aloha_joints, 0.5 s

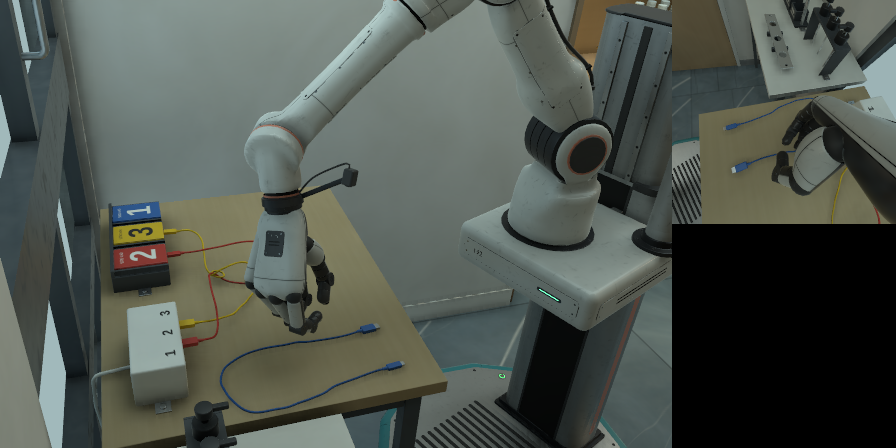R joints 23 28 107 10 59 -79, 514 -110 71, -47 4 -88, 78 48 -39, 4, tips 24 49 155, 25 85 157, 9 62 105, -14 57 94, -30 55 84. Torso joints 526. Base. Camera 1055 572 773, -55 -66 -52, -78 62 4
[0.401, 0.485, 1.868, 0.173, 1.025, -1.386, 0.03, 0.024, 0.049, 0.155, 0.025, 0.085, 0.157, 0.009, 0.062, 0.105, -0.014, 0.057, 0.094, -0.030, 0.055, 0.084, 0.526, 0.000, 0.000, 0.000]

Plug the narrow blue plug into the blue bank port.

[0.323, 0.593, 1.837, 0.275, 1.285, -2.111, 0.02, 0.024, 0.049, 0.155, 0.025, 0.085, 0.156, 0.009, 0.062, 0.105, -0.014, 0.057, 0.094, -0.030, 0.055, 0.084, 0.526, 0.000, 0.000, 0.000]
